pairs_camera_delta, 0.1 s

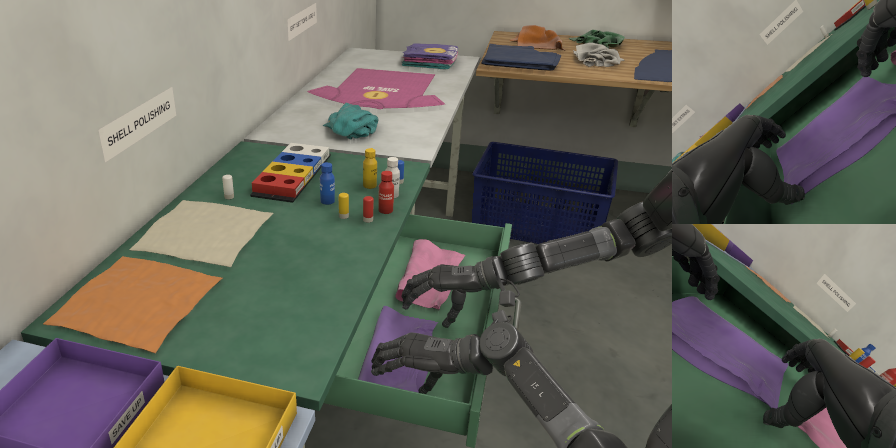R 191 185 1351, -40 75 53, -89 -45 -4, 79, tips 15 0 125, 21 93 126, 4 94 126, -12 91 122, -29 93 108. L 123 278 1188, -38 70 60, 83 54 -11, 78, tips 15 0 124, 21 -94 125, 4 -93 125, -13 -91 122, -29 -94 107. Base. Camera 1553, -1 -87 -50

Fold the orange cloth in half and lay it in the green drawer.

R: position x=+2 y=-5 z=-4 rotation rx=-0.1 ry=+0.0 rz=+0.0 grip=+1 thumb thumb_x=+0 thumb_y=-1 thumb_z=+0 index index_x=+0 index_y=+1 index_z=-1 middle middle_x=+0 middle_y=+1 middle_z=+0 ring ring_x=+0 ring_y=+4 ring_z=-1 little little_x=+1 little_y=+3 little_z=-1 | L: position x=+2 y=-5 z=-4 rotation rx=-0.3 ry=+0.2 rz=-0.4 grip=+2 thumb thumb_x=+0 thumb_y=+1 thumb_z=+0 index index_x=+0 index_y=+0 index_z=+0 middle middle_x=+0 middle_y=-1 middle_z=+0 ring ring_x=+0 ring_y=-4 ring_z=+0 little little_x=+1 little_y=-2 little_z=-1
